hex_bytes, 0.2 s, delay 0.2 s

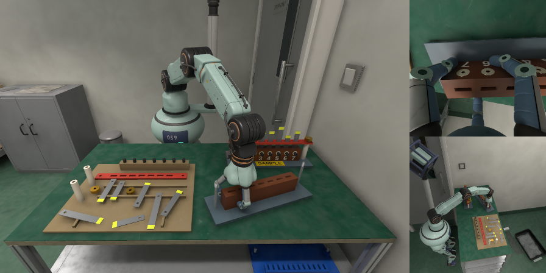R 104 459 439, -1 100 2, 97 1 -24, 56, tips 0 -49 146, 38 9 145, -17 10 141. Base. Camera 493, 0 47 88, 100 0 0

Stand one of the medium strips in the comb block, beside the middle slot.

8307E380B800800800A3A8007AB80E85D83981A7A782E817800800800
